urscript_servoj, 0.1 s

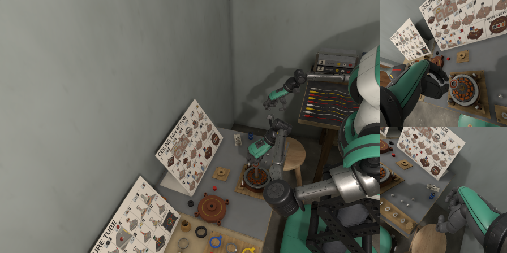R joints -20 54 14 121 59 -59 10, 398 -321 187, -3 17 -99, 98 17 0, 24, tips 16 20 107, 16 74 108, 6 44 74, -10 40 66, -22 39 60. L joints 61 22 -84 108 29 -107 107, 410 18 179, -5 1 -100, -87 -50 4, 5, tips 16 -37 122, 23 -56 124, 6 -57 124, -10 -40 65, -22 -39 59. Torso joints 356. Base. Camera 238 836 1235, 37 -62 -70, -91 -39 -13
servoj([-0.3506, 0.9478, 0.2369, 2.1106, 1.0383, -1.0330, 0.1756]) # right
rq_move(191) # right
set_thumb([0.016, 0.020, 0.107]) # right
set_index([0.016, 0.074, 0.108]) # right
set_middle([0.006, 0.044, 0.074]) # right
set_ring([-0.010, 0.040, 0.066]) # right
set_little([-0.022, 0.039, 0.060]) # right
servoj([1.0648, 0.3784, -1.4697, 1.8854, 0.5053, -1.8714, 1.8729]) # left
rq_move(243) # left
set_thumb([0.016, -0.037, 0.122]) # left
set_index([0.023, -0.056, 0.124]) # left
set_middle([0.006, -0.057, 0.124]) # left
set_ring([-0.010, -0.040, 0.065]) # left
set_little([-0.022, -0.039, 0.059]) # left
set_torso([0.356])
set_base([0.000, 0.000, 0.0000])

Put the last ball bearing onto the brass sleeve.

set_little([-0.021, 0.039, 0.059]) # right
servoj([1.0610, 0.3171, -1.4651, 1.8213, 0.5077, -1.9573, 1.9178]) # left
rq_move(219) # left
set_thumb([0.015, -0.032, 0.125]) # left
set_index([0.023, -0.062, 0.126]) # left
set_middle([0.006, -0.061, 0.125]) # left
set_ring([-0.010, -0.040, 0.066]) # left
set_little([-0.021, -0.039, 0.060]) # left
